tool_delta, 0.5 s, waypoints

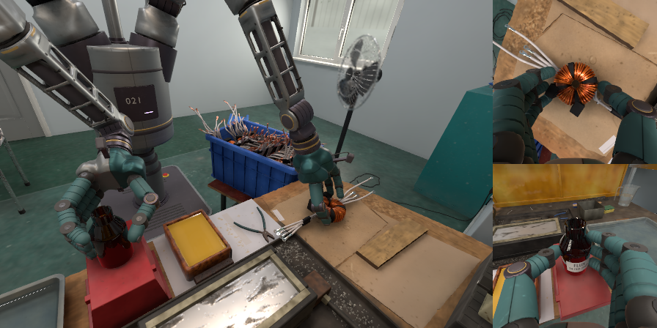R -269 399 334, 32 34 -88, -94 0 -34, 63, tips 0 -45 232, 37 40 234, 0 46 234, -37 46 234. L 321 512 608, 46 88 -8, -37 11 -92, 118, tips 0 70 232, 37 -56 234, 0 -76 234, -37 -71 234. Camera 558, 3 51 86, 100 -6 0

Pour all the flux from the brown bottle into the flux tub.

R500500500500500500484t500519495i500490497m500491498r500491498 L500500500500500500499t500500500i500508500m500501500r500500500
